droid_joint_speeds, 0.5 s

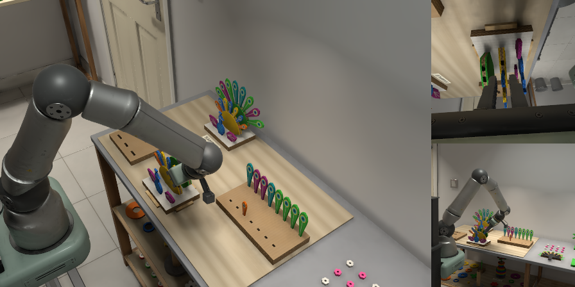R joints 61 27 33 117 22 61 -132, 414 -108 120, 1 62 -79, -100 1 0, 19. Torso joints 463. Camera 12 -855 971, 43 62 -65, 82 -58 0

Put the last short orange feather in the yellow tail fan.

[-0.11, -0.09, -0.13, -0.34, -0.32, 0.13, 0.23, 0.83, 0.000]
